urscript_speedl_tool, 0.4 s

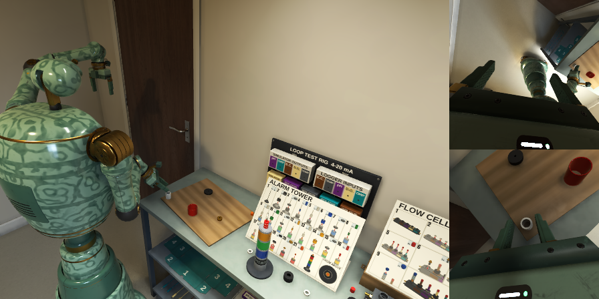R -274 859 1184, 64 75 17, 27 -1 -96, 43. L -649 436 1466, 0 100 0, 91 0 -40, 110. Base. Camera 943, 2 46 89, 100 -4 0

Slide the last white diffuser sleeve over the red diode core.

speedl(in_tool([-0.004, 0.000, 0.015, 0.00, 0.00, 0.00]), a=5) # right
rq_move(156) # right
speedl(in_tool([0.000, 0.000, 0.000, 0.00, 0.00, 0.00]), a=5) # left
rq_move(0) # left
set_base([0.000, 0.000, 0.000])
